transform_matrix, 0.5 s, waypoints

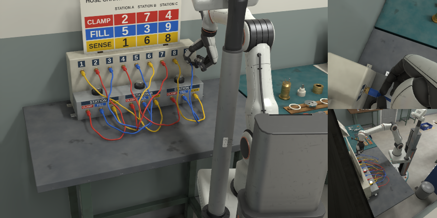R 701 175 167, 15 68 -72, 23 -73 -64, 0, tips 24 53 155, 27 77 157, 9 61 105, -14 57 94, -31 56 85. Base. Camera -1064 387 926, 87 -5 -49, -5 -100 2
matrix: 0.963 0.226 0.146 0.701 0.070 -0.734 0.675 0.175 0.260 -0.640 -0.723 0.167; gripper: 0.000; thumb: 0.024 0.053 0.155; index: 0.027 0.077 0.157; middle: 0.009 0.061 0.105; ring: -0.014 0.057 0.094; little: -0.031 0.056 0.085
base: 0.000 0.000 0.000

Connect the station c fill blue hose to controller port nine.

matrix: 0.960 0.239 0.148 0.709 0.078 -0.733 0.676 0.179 0.270 -0.637 -0.722 0.168; gripper: 0.001; thumb: 0.025 0.063 0.150; index: 0.028 0.067 0.152; middle: 0.009 0.062 0.097; ring: -0.014 0.057 0.088; little: -0.029 0.057 0.078
